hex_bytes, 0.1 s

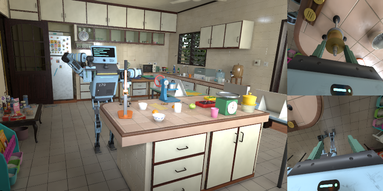R -613 281 2241, 1 100 0, -91 1 -42, 79. L -186 440 2196, 0 100 0, 73 0 -68, 59. Base. Camera 603, 1 21 98, 100 -3 0

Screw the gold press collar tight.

8008008008008008004828008008007FE7FFA6E8A4800800800
